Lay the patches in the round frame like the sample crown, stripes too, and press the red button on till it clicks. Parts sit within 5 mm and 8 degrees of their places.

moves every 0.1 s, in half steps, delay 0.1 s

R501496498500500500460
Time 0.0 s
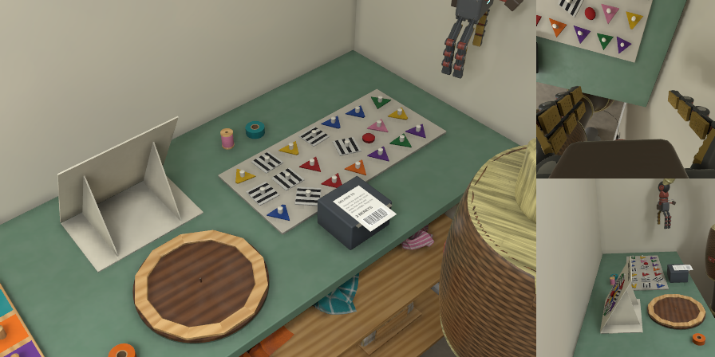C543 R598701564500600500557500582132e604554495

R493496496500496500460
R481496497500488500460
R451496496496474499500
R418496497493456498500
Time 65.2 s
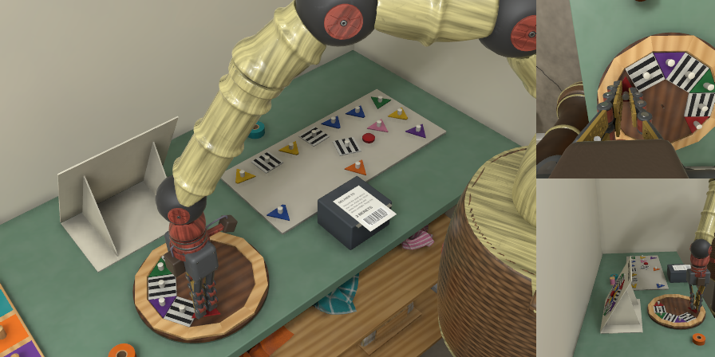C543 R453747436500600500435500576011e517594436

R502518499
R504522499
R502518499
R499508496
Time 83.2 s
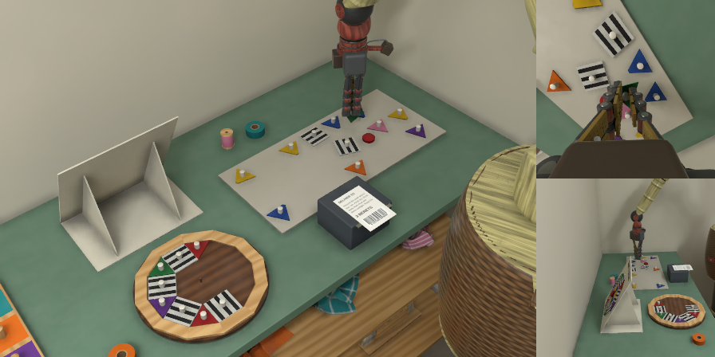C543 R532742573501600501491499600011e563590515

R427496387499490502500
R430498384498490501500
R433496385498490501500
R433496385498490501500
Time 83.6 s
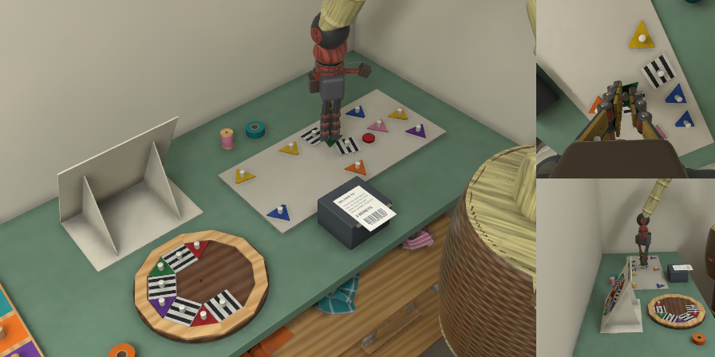C543 R517742550501600501484499599011e553585502

R432496383498492501500
R434496383499492502500
R438498382499490502500
R440498381498490501500
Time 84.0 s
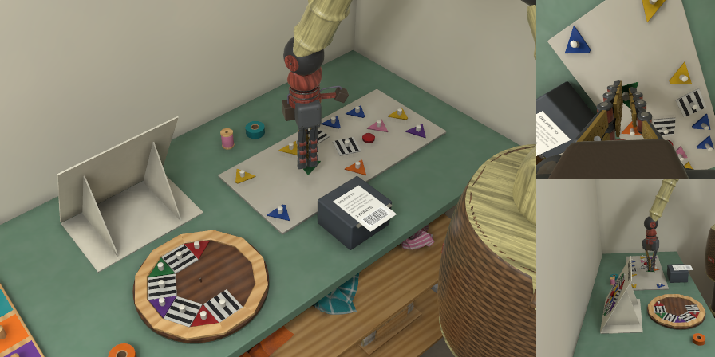C543 R503742526501600501478499597011e544583489

R440496381498490501500
R442496381498490501500
R442498381497490503500
R444498380497490503500
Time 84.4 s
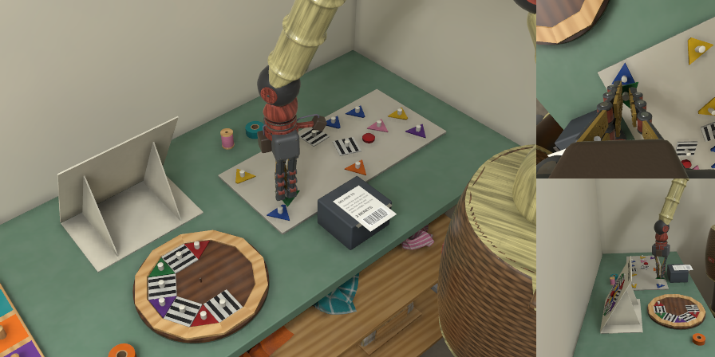C543 R489742497501600501470499595011e536582474

R448498379498492501500
R450498379498492501500
R450504379498490501500
R450510381496490501500
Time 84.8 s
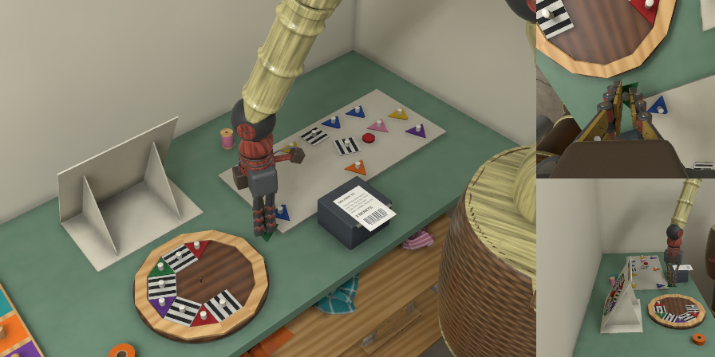C543 R478743472501600501463499593011e529583458

R456516388496492501500
R464516402499492502500
R475512430499494502500
R485506460
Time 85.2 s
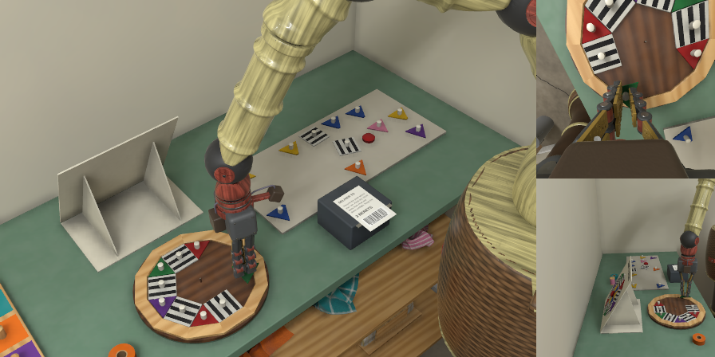C543 R470746453501600501458499591011e524587446

R494500485
R499498498
hold
hold
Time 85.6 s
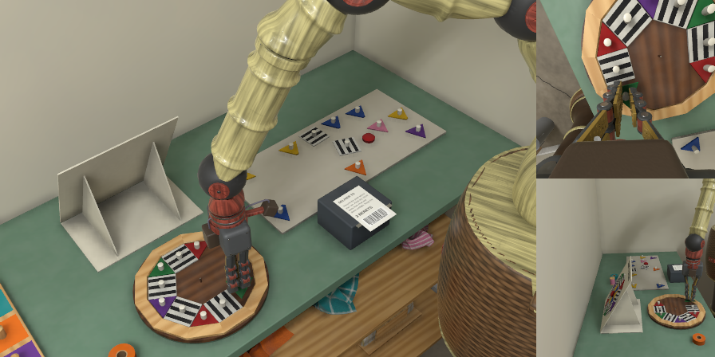C543 R469747449500600500458500591011e523588445

hold
hold
hold
R505496503
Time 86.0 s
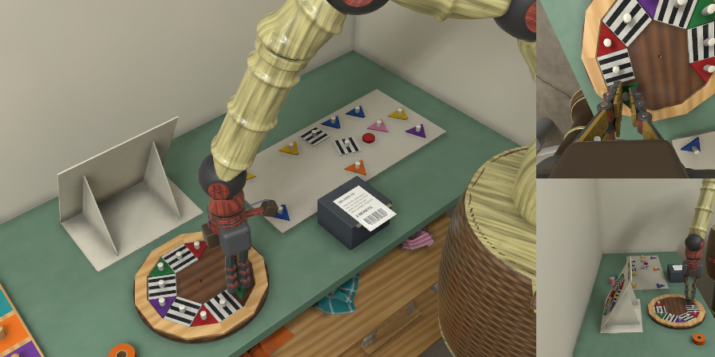C543 R469747449500600500458500591011e523588445

hold
hold
hold
R502506499500498500500
R502516499
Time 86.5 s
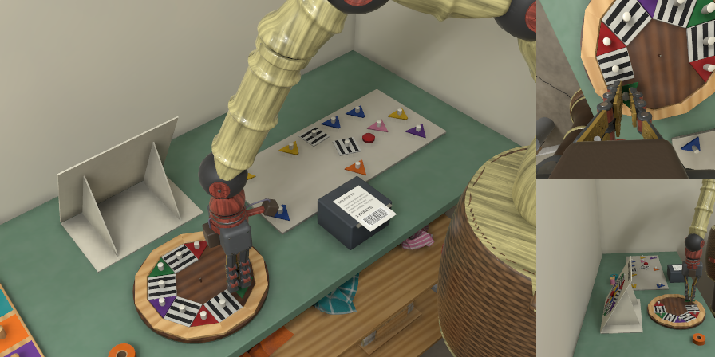C543 R469747449500600500458500591011e523588445

R502522501
R501518502
R503510497
R508502492500500500513
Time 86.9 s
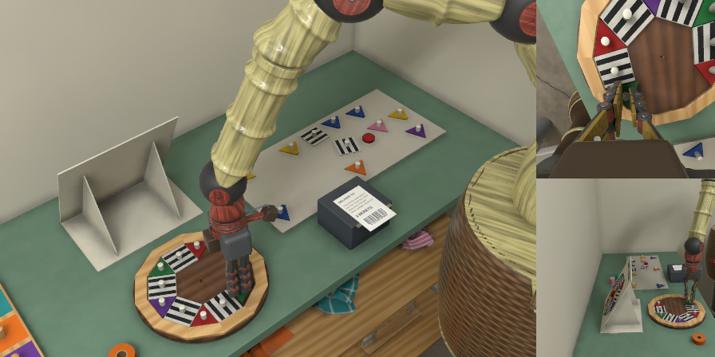C543 R468752450500600500457500590011e521591445

R508498492
hold
hold
hold
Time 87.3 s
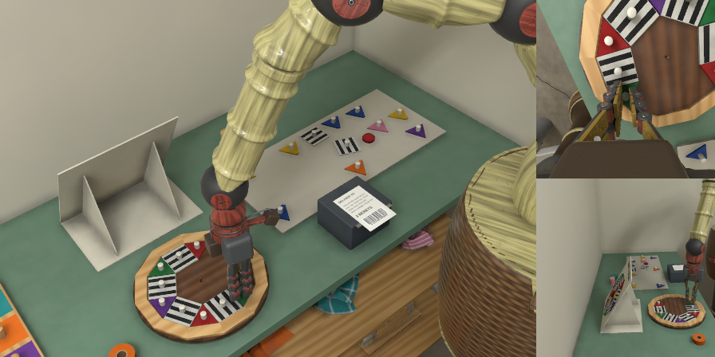C543 R469752448500600500457500590012e521591444

hold
hold
hold
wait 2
R502486501
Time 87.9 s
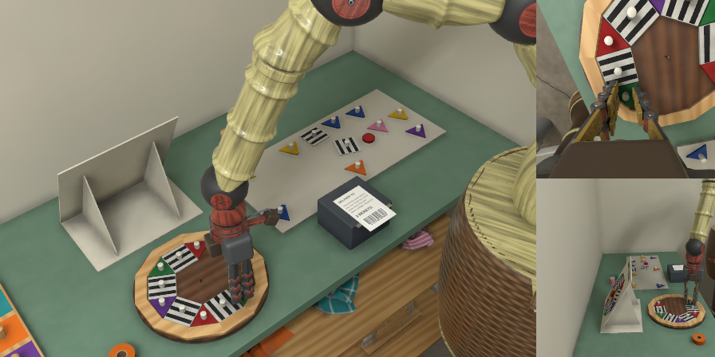C543 R469752448501600500457500590024e521592444

R503474503
R505460511
R511456528
R520460559
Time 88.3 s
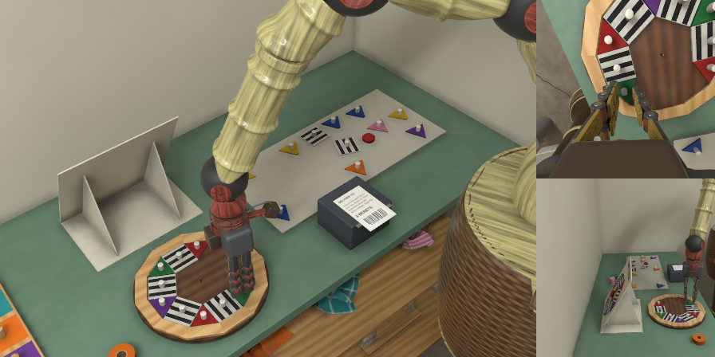C543 R470746451500600500457500590024e524586446

R530468589500502500500
R540482614
R548492626500502500500
R552498629
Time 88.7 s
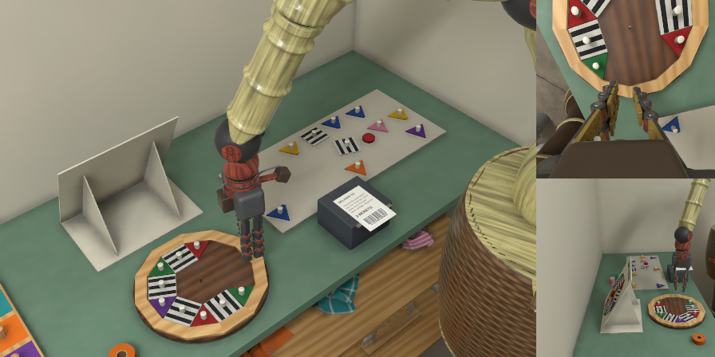C543 R477742473500600499458501591024e530583459

R554496626502502499500
R560496625
R564496624502502499500
R566498623
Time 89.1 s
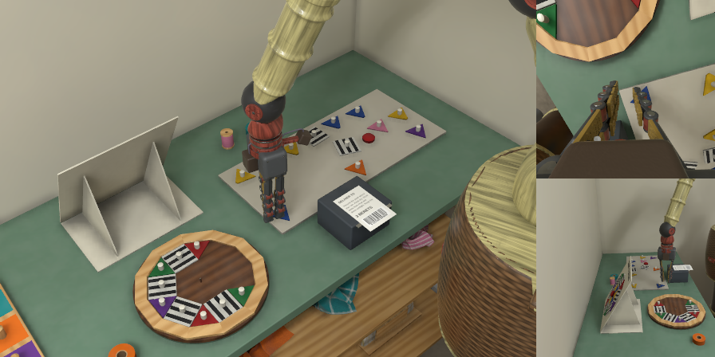C543 R491742503500600499460501591024e537582476

R567498621502502499500
R571498620
R574498617504502499500
R578498616
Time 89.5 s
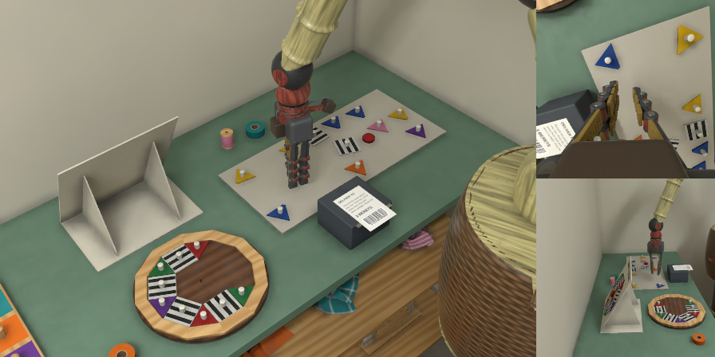C543 R503742525500600499461501592024e546583491

R579500614502502499500
R583504613
R584510608502502499500
R580514599
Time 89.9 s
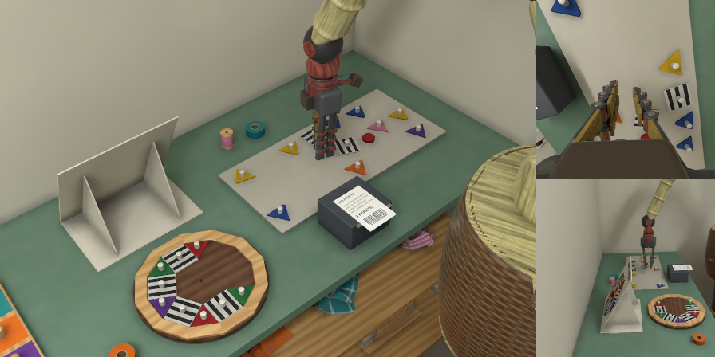C543 R522744551499600499462501592024e556586504

R571518583
R550514557
R529508532501502498500
R511500512
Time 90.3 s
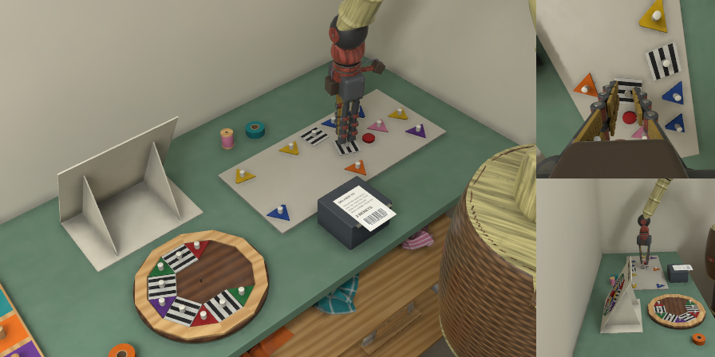C543 R532747562500600499463501593024e563590513

hold
hold
hold
hold
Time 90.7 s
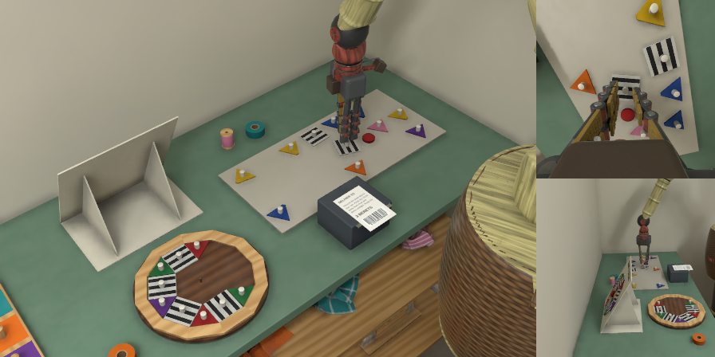C543 R532747562500600500463501593024e563590513

hold
R499498496
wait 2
Re490496511
hold
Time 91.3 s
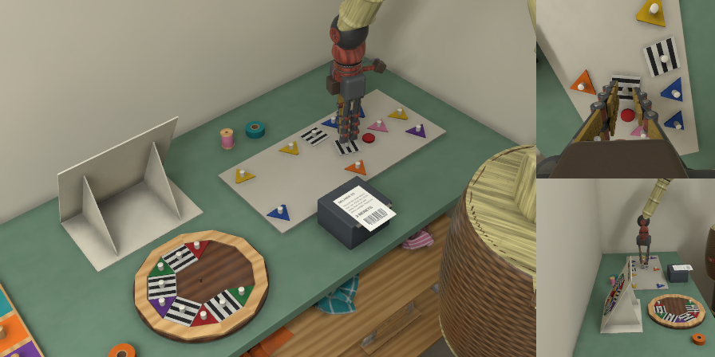C543 R531747562500600500463500593024e562590513

R501502498
R501510498
R501518498
R499524498
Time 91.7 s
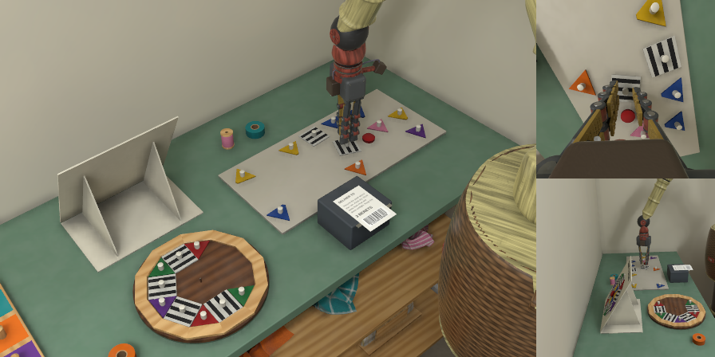C543 R532749562500600499463501593024e562592514

R499522498502500501483
R501514496
hold
R501498496500500500500
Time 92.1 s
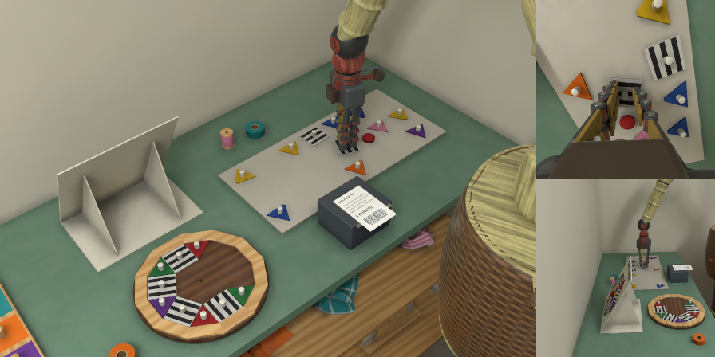C543 R531753562500600500463500593024e561594515

hold
hold
hold
hold
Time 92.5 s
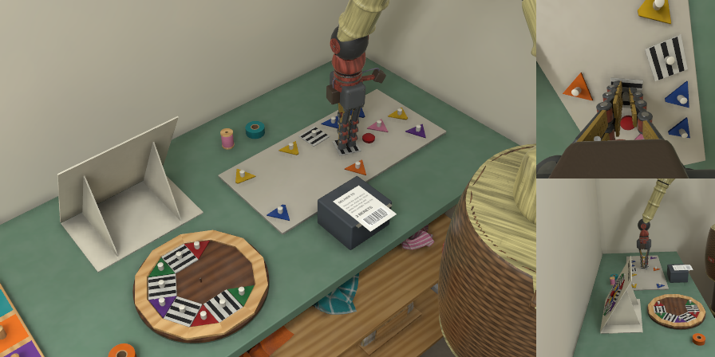C543 R531753562500600500463500593011e561594515

R501496498
hold
R501496498500500500504
hold
R499490498
